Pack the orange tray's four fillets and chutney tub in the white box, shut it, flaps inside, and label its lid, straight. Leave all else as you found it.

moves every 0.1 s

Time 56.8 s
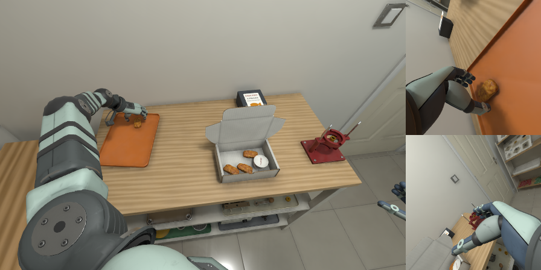C552 R604604287451508587586515548080t513490603i518589604m503590605r489590602e607584164 L418666402480594526406489467062t512497604i517423606m503423606r489423603e420583325 E532552

L500520497t500499500i501500500m500501500r500500499
L500511498i500499500m500501500r500501500
L500504498500500500500i500502500m500502500
Lr500501500
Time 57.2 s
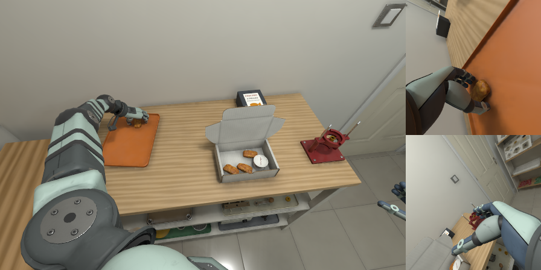C552 R604604287451508587586515548080t513490603i518589604m503590605r489590602e607584165 L418671402481594527406490467059t512496604i517423605m503424606r489425602e421590325 E532552

hold
Lt500499500m500501500r500501500
L498501498t500495500i501504500m500504500r500504500
L498498498t500492500i501507500m500508500r500508500
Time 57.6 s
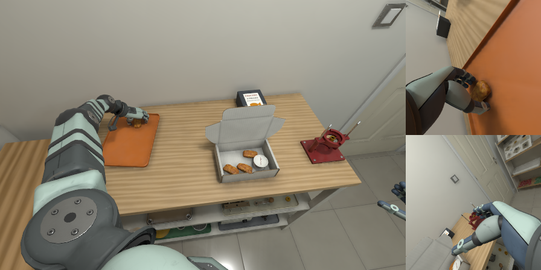C552 R604604287451508587586515548080t513490603i518589604m503590605r489590602e607584165 L419671402481594527406491467056t512494604i517425605m503426606r489426602e421590325 E532552

Lt500490500i501510500m500510500r500510500
L498498499t500489500i501512500m500511500r500511500
Lt500490500i500511500m500511500r500511500
Lt500491500i500511500m500506500r500505500
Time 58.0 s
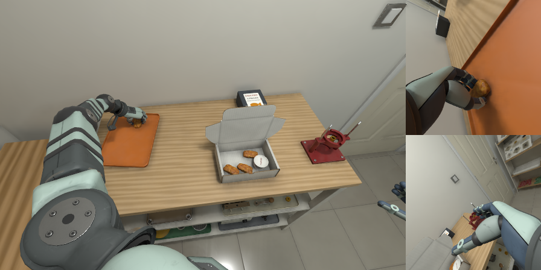C552 R604604287451508587586515548080t513490603i518589604m503590605r489590602e607584164 L418671402480595526406490467031t513482605i518438605m503439606r489440602e421589325 E532552

Lt500497500i500505500m500506500r500505500
Lt500498499i500501499m500502499r500504500
Lt501493498i500502499m500502499
Lt501487497i500505499m500503499
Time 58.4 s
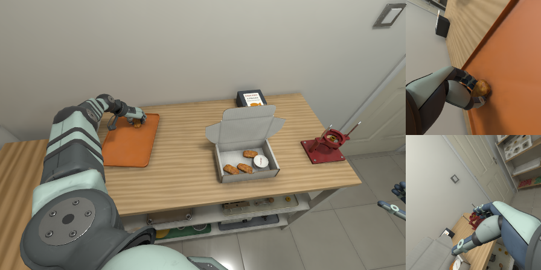C552 R604604287451508587586515548080t513490603i518589604m503590605r489590602e607584164 L418671402480594526406489467028t513482604i518440605m503442606r489445602e421589325 E532552

Li500506499m500504499
Lt501487497i500508498m500506498r500502500
hold
Lr500502500
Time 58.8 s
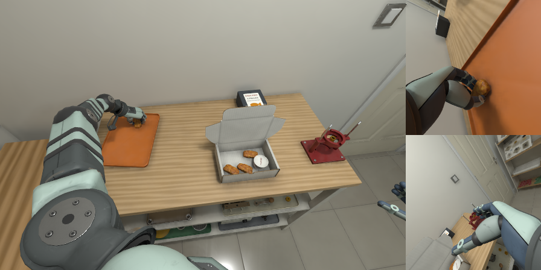C552 R604604287451508587586515548080t513490603i518589604m503590605r489590602e607584164 L418671402480594526406490467025t513480604i518441605m503442605r489446602e421589325 E532552

hold
Lt500488497
L500497499
L500485499
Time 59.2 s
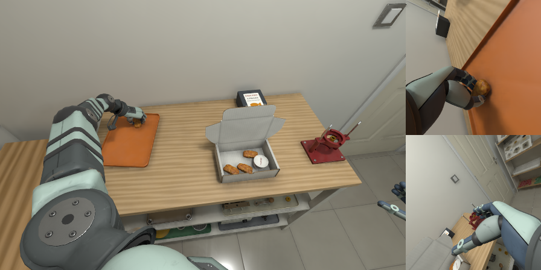C552 R604604287451508587586515548080t513490603i518589604m503590605r489590602e607584164 L418670402480595526406489467025t513480604i518441605m503443605r489447603e421588325 E532552

L501472499
L506467494500501500500r500503499
L511469488
L514470485499502500500e503456499
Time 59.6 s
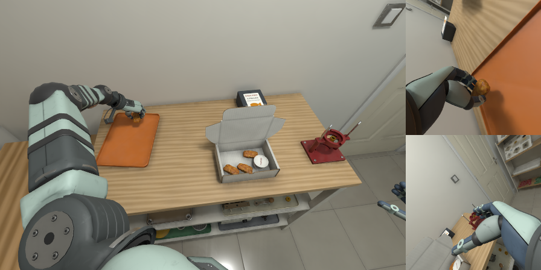C552 R604604287451508587586515548080t513490603i518589604m503590605r489590602e607584164 L422658399481595526406490468025t513480604i518441605m503443605r489447602e419572325 E532552

L523475477499503499500e509456500
L534483467498505499500e513455498
L541488460498505499500
L544489458498506499500
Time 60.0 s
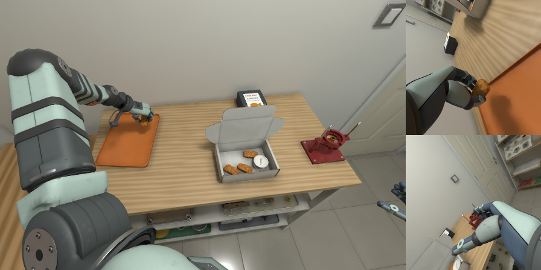C552 R604604287451508587586515548080t513490603i518589604m503590605r489590602e607584164 L437652385484596525404491475025t513480604i518441605m503443605r489448602e423553324 E532552

L545491458498505498500
L546494459498505498500
L547497460499504499500
L547498461500504499500
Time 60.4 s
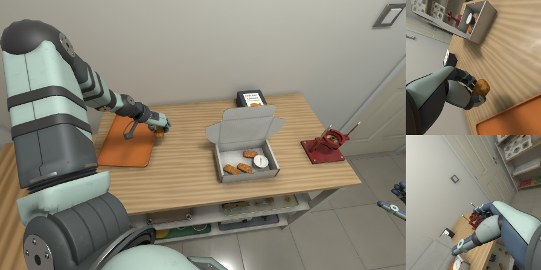C552 R604604287451508587586515548080t513490603i518589604m503590605r489590602e607584164 L457650369488596525402492482025t513480604i518441605m503443605r489448602e432541323 E532552

L548499461499503499500
L550500463499503499500
L551501465499503498500e523494502
L552501468498502498500e524497503
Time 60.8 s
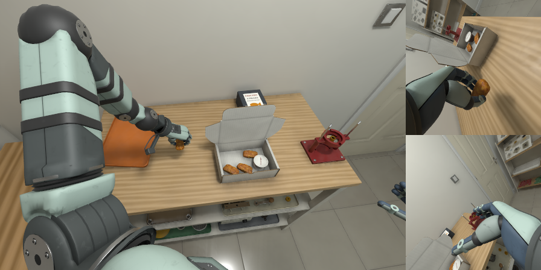C552 R604604287451508587586515548080t513490603i518589604m503590605r489590602e607584164 L479649354491597524401494486025t513480604i518441605m503443605r489448602e441536323 E532552

L554500473497502498500t499488497r501502499
L556501479498503498500
L558502488498503498500
L560502498498503499500
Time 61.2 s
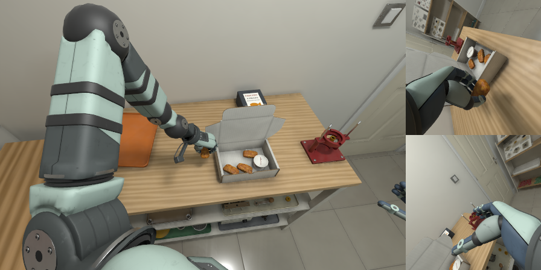C552 R604604287451508587586515548080t513490603i518589604m503590605r489590602e607584164 L503650347494598521401496490025t513480604i518441605m503443605r490448602e456537325 E532552

L558502507498503500500
L555502513498503500500
L545501514498503500500
L533501511499503500500
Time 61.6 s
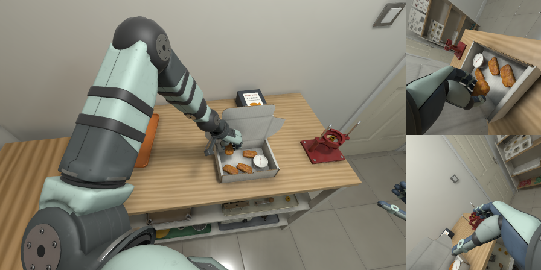C552 R603604287451508587586516548080t513490603i518589604m503590605r489590602e606584164 L524651352494598519400495494025t513480604i518441605m503443605r490448602e472541325 E532552

L518500506
hold
L499499500
L498499500
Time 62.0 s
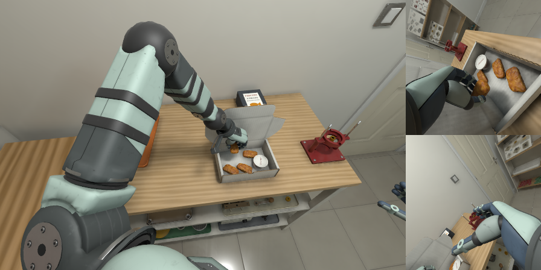C552 R603604287451508587586515548080t513490603i518589604m503590605r489590602e606585164 L528651353494598519400495495025t513480604i518441605m503443605r490448602e476542324 E532552

hold
L500510499
L501524498
L501534497
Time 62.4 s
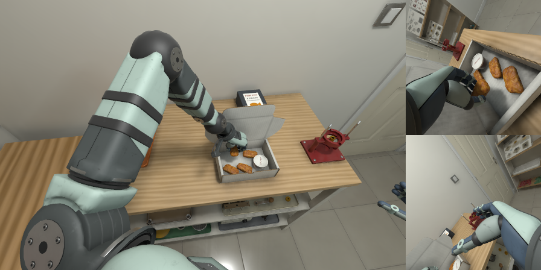C552 R604604287451508587586515548080t513490603i518589604m503590605r489590602e606584164 L528658353494598519400495495025t513480604i518441605m503443605r490448602e477546326 E532552

L500537499
L499531499
L499522499
L499512499
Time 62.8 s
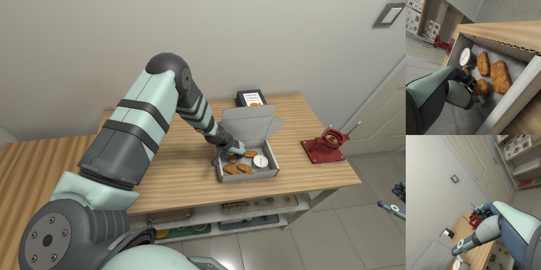C552 R603604286451508587586515548080t513490603i518589604m503590605r489590602e606584164 L528670352494598519400495495025t513480604i518441605m503443605r490448602e480557328 E532552

hold
hold
hold
hold
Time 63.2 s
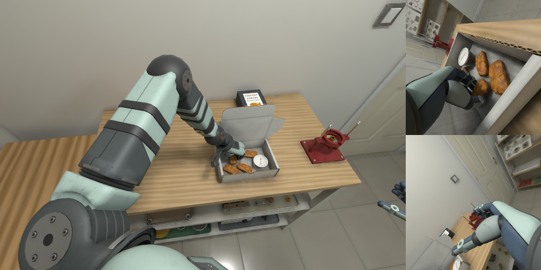C552 R604604287451508587586515548080t513490603i518589604m503590605r489590602e606584164 L529670353494598519400495495025t513480604i518442605m503443605r490447602e480559329 E532552

hold
L498500500
L497501501
hold
hold
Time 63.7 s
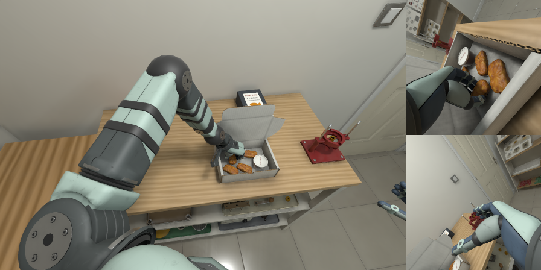C552 R604604287451508587586515548080t513490603i518589604m503590605r489590602e606584164 L528670353494598519400495495025t513480604i518442605m503443605r490447602e480559329 E532552

hold
L498499500t499494499i500503500m500502500r500501500
Lt500501500i500500501m500501500r500501500
L498498500i500499500m500499500r500499500
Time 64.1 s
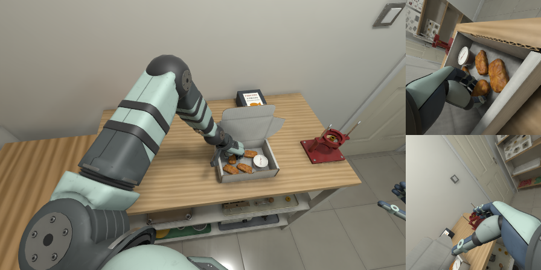C552 R604604287451508587586515548080t513490603i518589604m503590605r489590602e606584164 L528670353494598519400495495027t513481604i518441606m503443606r490447602e480559329 E532552

hold
L499498499t500500499i500499500m500499500r500498500
L499495499t500502500i500497500m500497500r500496500
L499483499t500506500i500494500m500493500r500490500
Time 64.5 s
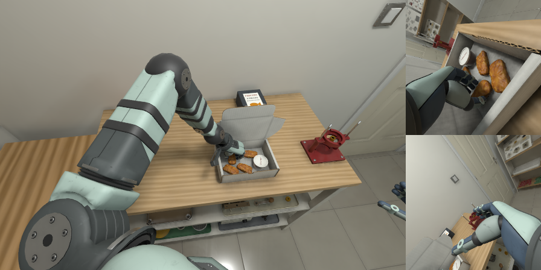C552 R603604287451508587586515548080t513490603i518589604m503590605r489590602e606584164 L528669353494598519400495495030t513482604i518439605m503440606r490444602e480558329 E532552

L498469499t500508501i500491500m500490500r500489500
L495455497497499498500r500489500
L490449492493498495500t500504500i500497500e470463494
L483459485487497489500
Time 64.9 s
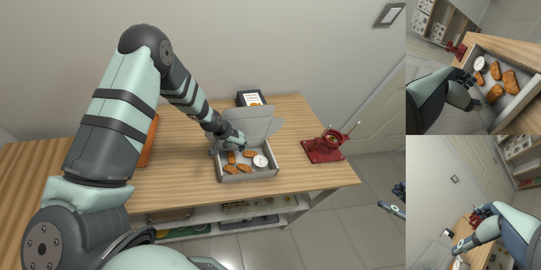C552 R603604287451508587586515548080t513490603i518589604m503590605r489590602e606585164 L526650350499599512400500493045t513490605i518431605m503431606r490432602e473544326 E532552

L478475479482496484500
L476484478480495482500
L477486479481495483500
L482489482485496487500
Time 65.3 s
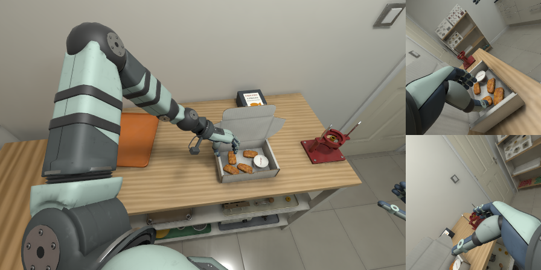C552 R604604287451508587586515548080t513490603i518589604m503590605r489590602e607584164 L518643340523596486404521483046t513490604i518432605m503431606r490431602e452544328 E532552

L487492485489497491500
L493495491494499495500
hold
hold
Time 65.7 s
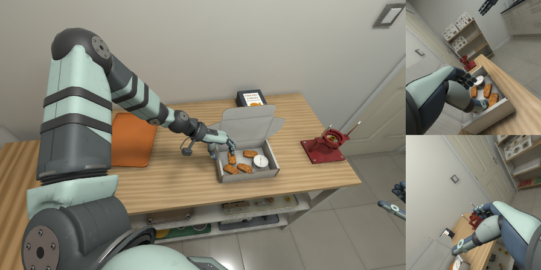C552 R604604287451508587586515548080t513490603i518589604m503590605r489590602e607584164 L516642337530593480405526480046t513490604i518432605m503431606r490431602e444547329 E532552

hold
hold
B501496506
B503489517
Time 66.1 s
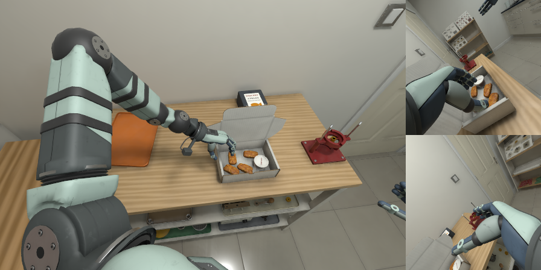C552 R604604287451508587586515548080t513490603i518589604m503590605r489590602e606584163 L516642337530593480405526480046t513490604i518432605m503431606r490431602e445547329 E532552

B505481530
B507473542
B509466552
B511461561
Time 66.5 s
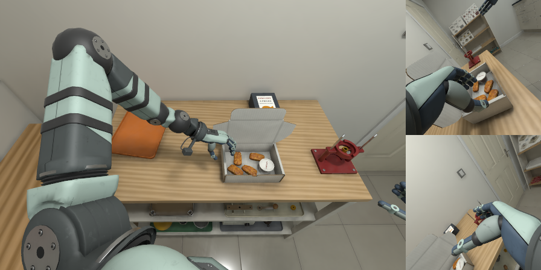C552 R604604287451508587586515548080t513490603i518589604m503590605r489590602e604584162 L516642338530593480405526480046t513490604i518432605m503431606r490431602e445547331 E532552

B512456569
B514453574
B515451578
B515451579
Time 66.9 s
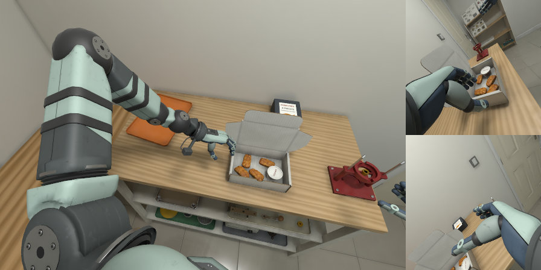C552 R604604287451508587586515548080t513490603i518589604m503590605r489590602e603584162 L516642338530593480405526480046t513490604i518432605m503431606r490431602e445547332 E532552

B514451578
B514452575
B513455570
B512460564
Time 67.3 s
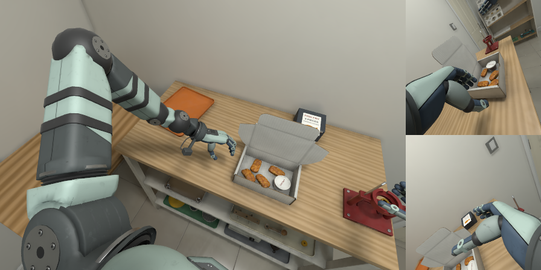C552 R604604287451508587586515548080t513490603i518589604m503590605r489590602e603584163 L515642338529593480405526480046t513490604i518432605m503431606r490431602e444547331 E532552

B510465555
B508471545
B505479533
B503487521
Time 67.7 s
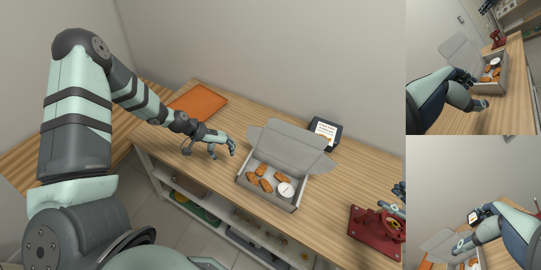C552 R603604287451508587586516548080t513490603i518589604m503590605r489590602e604584164 L515642338529593480405525480046t513490604i518432605m503431606r490431602e443547329 E532552

hold
hold
hold
hold
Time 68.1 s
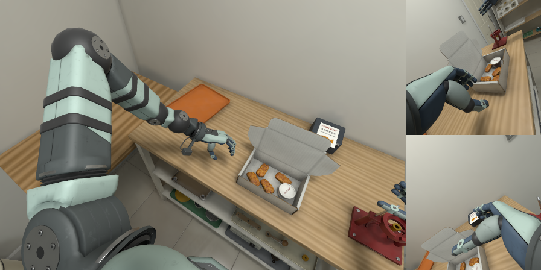C552 R604604287451508587586515548080t513490603i518589604m503590605r489590602e607584164 L516642337530593480405526480046t513490604i518432605m503431606r490431602e444547329 E532552

hold
hold
hold
hold
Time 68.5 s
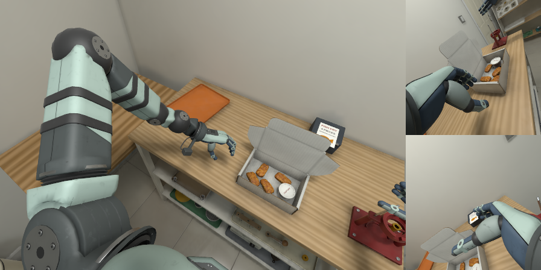C552 R604604287451508587586515548080t513490603i518589604m503590605r489590602e606584164 L516642337529593480405526480046t513490604i518432605m503431606r490431602e444547329 E532552

hold
E492500
E468500
E436500
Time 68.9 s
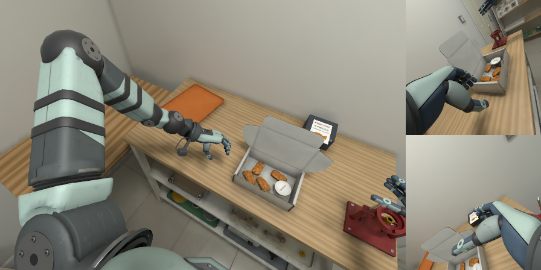C552 R600604293445508583583515553080t513490603i518589604m503590605r489590602e611584171 L508642338531593482407526474046t513490604i518432605m503431606r490431602e437547325 E529552

E407500
E395500
E403500
E432500
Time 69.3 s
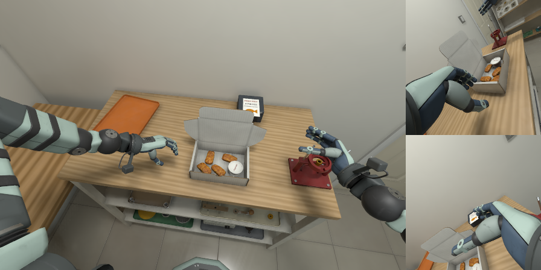C552 R565604329416508554555515582080t513490603i518589604m503590605r489590602e624584222 L463642333535593496425526439046t513490604i518432605m503431606r490431602e404547292 E505552

hold
hold
hold
hold
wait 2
